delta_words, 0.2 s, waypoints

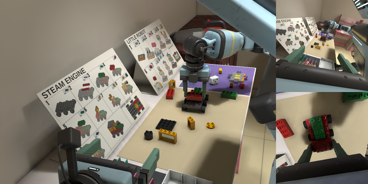R 186 515 906, 0 100 0, 93 0 -37, 62. L -57 312 360, 34 24 91, 94 0 -35, 110. Base. Camera 577, -5 47 88, 100 10 0

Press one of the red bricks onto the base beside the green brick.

R right 2 down 5 away 3 close 9 B500500500
